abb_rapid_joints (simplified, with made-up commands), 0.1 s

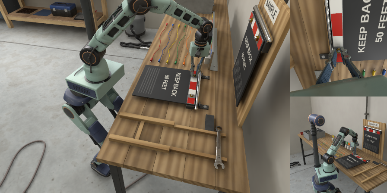R joints -16 38 23 85 -16 60 -72, 502 296 56, 0 0 -100, -91 -42 0, 16. Torso joints 285. Base. Camera 696 -690 750, -35 65 -67, 89 46 -1
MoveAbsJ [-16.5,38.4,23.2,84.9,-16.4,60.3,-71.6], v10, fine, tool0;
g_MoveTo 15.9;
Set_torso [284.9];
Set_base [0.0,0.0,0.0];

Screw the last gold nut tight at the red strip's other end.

MoveAbsJ [-21.0,37.5,16.7,84.7,-12.1,59.9,-46.0], v300, fine, tool0;
g_MoveTo 9.2;
Set_base [-0.1,0.0,0.0];
